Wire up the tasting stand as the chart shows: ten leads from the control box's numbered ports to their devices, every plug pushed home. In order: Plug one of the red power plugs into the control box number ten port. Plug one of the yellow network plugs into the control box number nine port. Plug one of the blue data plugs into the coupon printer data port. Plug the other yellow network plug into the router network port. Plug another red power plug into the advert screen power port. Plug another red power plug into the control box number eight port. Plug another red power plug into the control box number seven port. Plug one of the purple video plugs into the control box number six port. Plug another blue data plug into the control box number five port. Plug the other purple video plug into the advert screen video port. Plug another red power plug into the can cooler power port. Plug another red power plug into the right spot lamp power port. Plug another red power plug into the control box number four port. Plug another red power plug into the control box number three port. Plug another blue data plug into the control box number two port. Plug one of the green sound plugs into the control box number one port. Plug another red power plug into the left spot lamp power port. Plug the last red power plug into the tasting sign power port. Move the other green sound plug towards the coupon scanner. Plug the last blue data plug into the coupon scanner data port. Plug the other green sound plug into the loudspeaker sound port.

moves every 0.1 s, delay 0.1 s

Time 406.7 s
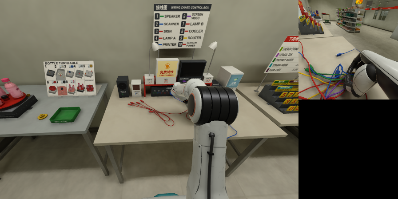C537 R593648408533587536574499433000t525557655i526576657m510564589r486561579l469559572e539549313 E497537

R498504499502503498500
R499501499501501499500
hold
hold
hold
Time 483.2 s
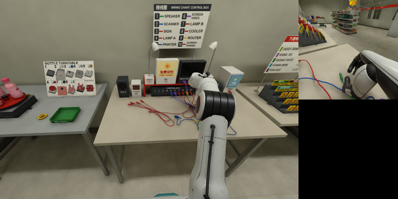C537 R625637423540585536568499427005t525548655i525586657m509562605r486557594l469555584e551560325 E497537

R494500500500499500500
R500500499
hold
R498498498500499501500t500499499i500501499
R488495493500495501500
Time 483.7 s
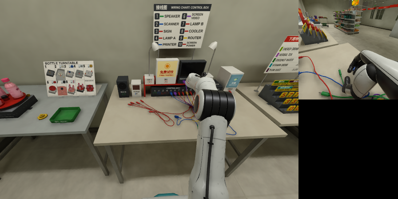C537 R620637423539584537570499429005t525548655i525586657m509562605r486557594l469555584e549559324 E497537

R477491487500490500500
R470488484500488500500
R470489484500488501500
R471490484500488501500
R471490485500487501500
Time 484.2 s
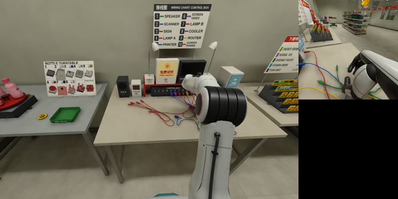C537 R608633418531585543582499442007t525547654i525587656m509562605r486557594l469555584e544548311 E497537

R465494486500485501500
R459497488500483500500
R457499489499483500500
R457499489499483501500
R458499489500482501500
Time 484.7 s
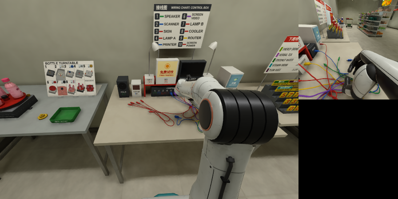C537 R587631412518585550595498468007t525547654i525587656m509562605r486557594l469555584e538539292 E497537

R458499489500481501500
R457500489499481501500
R458500490499482501500
R461503492500483501500
R464506495500484501500
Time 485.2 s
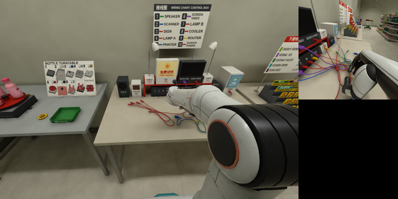C537 R563632406500585552600498502007t525547654i525587656m509562605r486557594l469555584e536535276 E497537

R466508496500484501500
R467508497500484501500
R466508497500484501500
R467510497500485500500
R470519496500486500500
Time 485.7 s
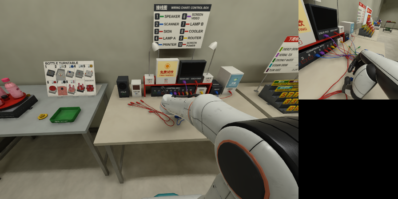C537 R543636404485585550595498532007t525547654i525587656m509562605r486557594l469555584e536535269 E497537

R477526496500489501500
R488519497499493501500
R497507499
R501499500500500501500
hold
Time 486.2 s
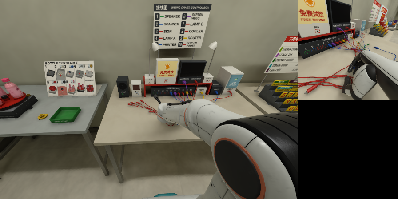C537 R532645402477586546588498547007t525547654i525587656m509562605r486557594l469555584e535535271 E497537

R500499501t499496500i499503500
R495499506501497500500t499492500i498507500
R489499511501494500500i499507500
R486500513500493501500
R486500513500493501500
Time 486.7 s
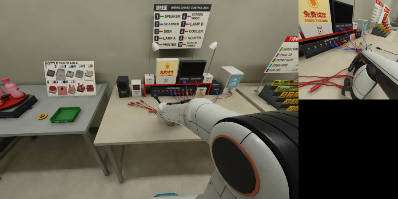C537 R530645404476585546587498550014t524541654i524592656m509562605r486557594l469555584e535535273 E497537

R486498514500493501500
R486499513500493501500
R486501513501493500500
R486505512501493500500
R486506512501494501500
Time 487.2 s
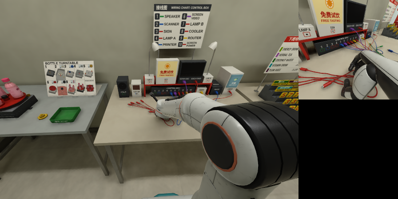C537 R521645412469586542579499561019t524539654i524595656m509562605r486557594l469555584e533536279 E497537

R487505511501494501500
R492502507
R498500501500499500500
hold
hold
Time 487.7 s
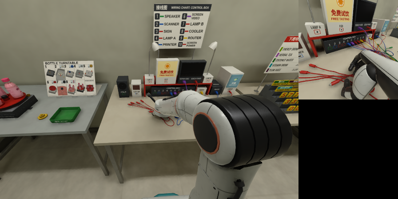C537 R515648417465585539573499568019t524539654i524595656m509562605r486557594l469555584e532537284 E497537

hold
R501501500
R501502501
R500503501
R500503500
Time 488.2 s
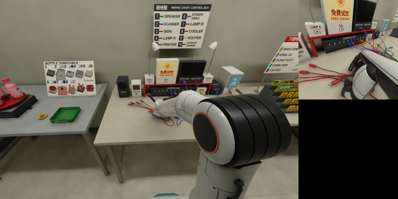C537 R515649417465585539573499568019t524539654i524595656m509562605r486557594l469555584e532537285 E497537

R500504500
R501504500
R501503500
R501502500
R501502500
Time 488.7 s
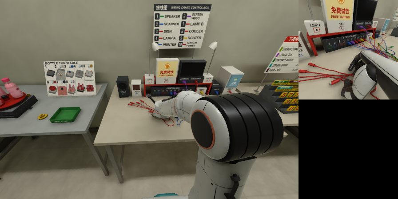C537 R515651417465585539573499568019t524539654i524595656m509562605r486557594l469555584e532537287 E497537

R501502500
hold
hold
R500500499
hold
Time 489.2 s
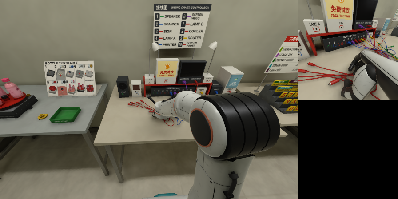C537 R515652418465585539573499568019t524539654i524595656m509562605r486557594l469555584e532538288 E497537

hold
Rt501506500i500498500
R501500500t500508500i500495500
Rt500506500
Rt500502500i500495500
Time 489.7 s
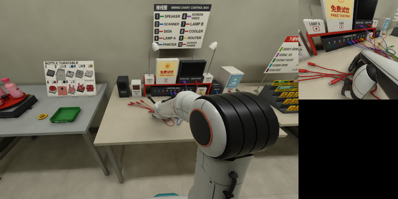C537 R515652418465585539573499568013t524543654i524593656m509562605r486557594l469555584e532538288 E497537

Ri500495500
Ri500495500
Rt500502500i500495500
Rt500503500i500495500
Rt500504500i501495500
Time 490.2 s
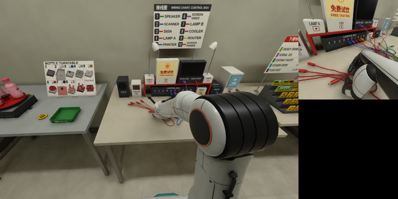C537 R515653418465585539573499568008t524546654i525587657m509562605r486557594l469555584e532538288 E497537

Rt500503500i501495500
Rt500503500i501494499
Rt500503500i500494500
Rt500504500i500495500
Rt500504500i500495500
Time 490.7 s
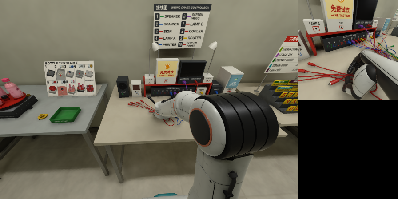C537 R515653418465585539573499568000t524551655i526579657m509562605r486557594l469555584e532538288 E497537

Rt500504500i501494499
Rt500504500i501494499
Rt500505500
Rt500506499i500499499
Rt501504498i501496498l501500499
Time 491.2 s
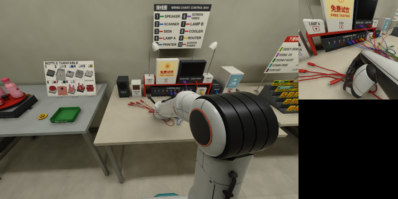C537 R515652418465585539573499568000t524554656i527574658m509562605r486557594l469555584e532538288 E497537

Rt501507496i501492496m500500497r500501497l501501497
Rt502510494i502488493m500500495r500500496l501501496
Rt502511494r500500496l501501496
Rm500500495r500500496l501501496
Rm500500496r500500496
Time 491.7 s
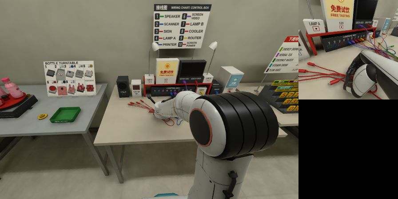C537 R515652418465585539573499568000t524555656i527573657m509562601r486557590l470556580e532538288 E497537

Rm500500496r500501496l500501497
Rm500500496r500501496l500501497
Rm500500496r499501496l500501497
Rm500500496r499501496l500501497
Rm500501496l500501497
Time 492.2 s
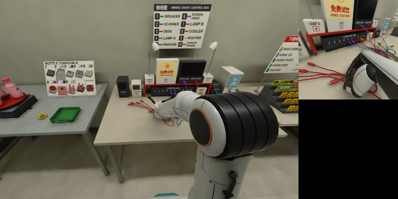C537 R515652418465585539573499568000t524555656i527573657m509562594r486558583l470558575e532538288 E497537

Rr500502498
Rm500502498r500502498
hold
Rm500501499r499502499
hold
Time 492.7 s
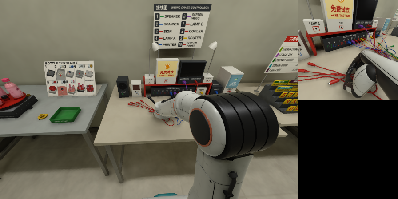C537 R515652418465585539573499568000t524555656i527573657m509564590r486560580l469559572e532538288 E497537

R500499499
R500495498500499499500
R499491498
R499489498
R499490499
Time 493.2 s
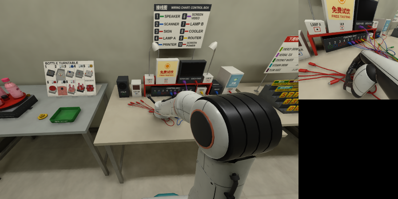C537 R515651417465586538573498569000t524555656i527573657m509564589r485561580l469559572e532537286 E497537

R499493499
R500497499500499500500
hold
hold
hold
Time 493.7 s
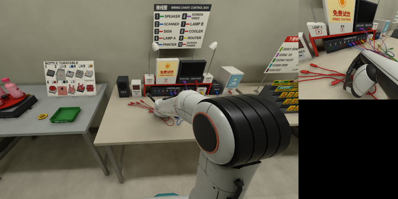C537 R514648417465586538572498569000t524555656i527573657m509564589r485561580l469559572e532537285 E497537

hold
R497495497500501500500
R493490495500502500500
R491488494500502500500
R492489494500502500500
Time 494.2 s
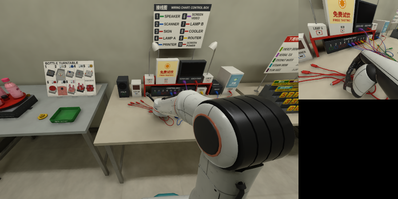C537 R513646416466586539573498568000t524555656i527573657m509564589r485561580l469559572e532537283 E497537

R492489494
R491489493500501501500
R489493492499502501500
R485497491499502500500
R483499490500502500500
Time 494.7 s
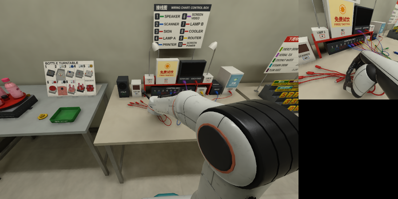C537 R509641413467585540575499566000t524555656i527573657m509564589r485561580l469559572e532536279 E497537

R483499489500502500500
R484499490500502500500
R483499490499502500500
R483499490499502500500
R484500490500502500500
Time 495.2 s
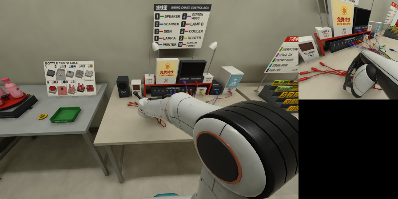C537 R499640408469586542579498562000t524555656i527573657m509564589r485561580l469559572e531536277 E497537

R485503490500502501500
R485507491499502501500
R486508491499502500500
R487508491500503500500
R486508491500503500500
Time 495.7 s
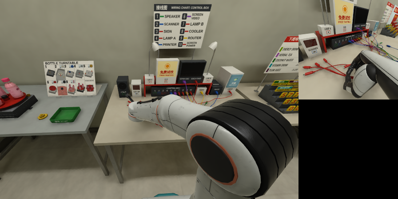C537 R491642403471586543581499558000t524555656i527573657m509564589r485561580l469559572e528536278 E497537

R487508492500502500500
R493504495
hold
hold
hold
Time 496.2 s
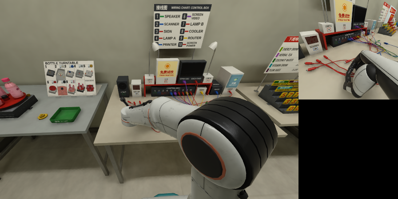C537 R485646400473585544583498555000t524555655i527573657m509564589r485561580l469559572e526536280 E497537

hold
hold
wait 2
R500504499500501500500
R500508498
R499509498
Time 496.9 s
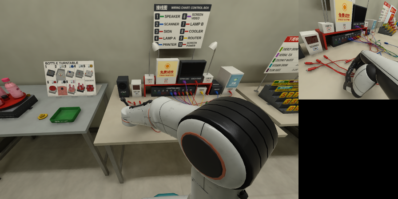C537 R485647400473585544584499555000t524555655i527573657m509564589r485561580l469559572e525537280 E497537

R499509498500500501500
R499509498
R500509498
hold
hold
